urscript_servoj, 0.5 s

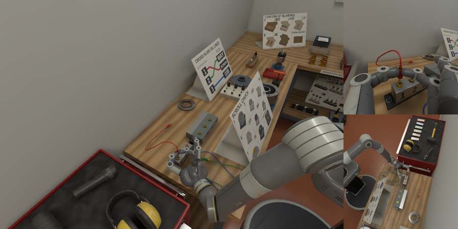R joints -71 65 -11 97 107 -92 102, 578 420 93, 99 -17 0, -17 -99 0, 5, tips 0 -16 158, 30 94 176, 0 12 161, -30 94 177. Torso joints 787. Camera 156 743 783, 61 -44 -66, -61 -79 -4
servoj([-1.2423, 1.1381, -0.1897, 1.6979, 1.8674, -1.5992, 1.7749])
rq_move(247)
set_thumb([0.000, -0.016, 0.158])
set_index([0.030, 0.094, 0.176])
set_middle([0.000, 0.012, 0.161])
set_ring([-0.030, 0.094, 0.177])
set_torso([0.787])

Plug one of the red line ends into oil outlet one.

servoj([-1.2429, 1.1597, -0.1911, 1.6846, 1.8694, -1.5987, 1.7836])
rq_move(255)
set_thumb([0.000, 0.005, 0.143])
set_index([0.030, 0.094, 0.177])
set_middle([0.000, -0.023, 0.132])
